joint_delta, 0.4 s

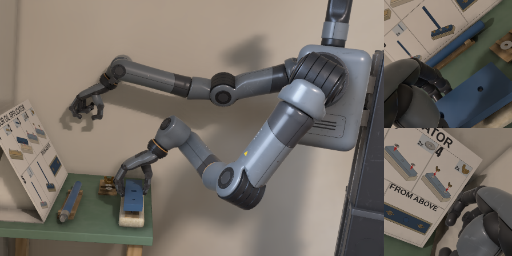R joints 65 11 -16 40 23 -63 10, 805 -134 220, -1 0 -100, 99 17 -1, 17, tips 17 23 108, 26 70 108, 6 44 75, -13 40 67. L joints 23 13 -49 93 -9 -88 76, 549 32 68, -2 -2 -100, -93 -37 3, 46, tips 17 -15 124, 26 -78 125, 6 -78 124, -15 -78 121. Torso joints 729. Base. Camera 93 1247 527, 23 -95 -19, -96 -26 11

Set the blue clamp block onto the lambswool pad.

R499500500501500499500501t500499500i500500500m500500500r500500500 L496500496488497513505485t504469492i499517497m500509498r500505499 B500500500
